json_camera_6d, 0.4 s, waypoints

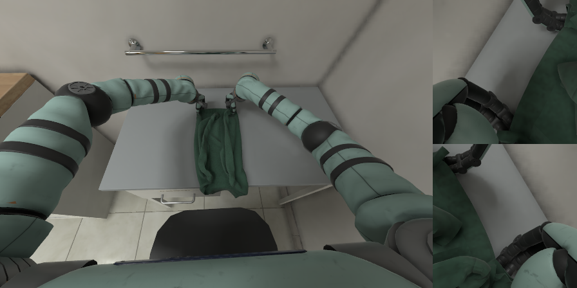R 71 -169 710, 4 60 80, -38 -73 57, 26, tips 12 18 104, 18 57 105, 3 56 105. L -78 -165 709, -3 58 82, -29 77 -56, 20, tips 12 -22 105, 18 -55 105, 3 -52 105. Base. Head -3 52. Camera 732, 1 -51 -86
{"right": {"position": [0.071, -0.169, 0.710], "rotation": [-0.922, 0.331, -0.201, -0.385, -0.728, 0.568], "gripper": 0.026, "thumb": [0.012, 0.018, 0.104], "index": [0.018, 0.057, 0.105], "middle": [0.003, 0.056, 0.105]}, "left": {"position": [-0.078, -0.165, 0.709], "rotation": [0.955, 0.257, -0.147, -0.295, 0.775, -0.560], "gripper": 0.020, "thumb": [0.012, -0.022, 0.105], "index": [0.018, -0.055, 0.105], "middle": [0.003, -0.052, 0.105]}, "base": [0.000, 0.000, 0.000], "head": [-0.052, 0.900]}

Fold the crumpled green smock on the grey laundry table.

{"right": {"position": [0.071, -0.164, 0.711], "rotation": [-0.922, 0.331, -0.201, -0.385, -0.727, 0.568], "gripper": 0.013, "thumb": [0.013, 0.023, 0.104], "index": [0.018, 0.050, 0.105], "middle": [0.003, 0.048, 0.105]}, "left": {"position": [-0.079, -0.162, 0.708], "rotation": [0.955, 0.258, -0.147, -0.295, 0.775, -0.559], "gripper": 0.005, "thumb": [0.013, -0.031, 0.105], "index": [0.018, -0.049, 0.106], "middle": [0.003, -0.044, 0.105]}, "base": [0.000, 0.000, 0.000], "head": [-0.052, 0.900]}
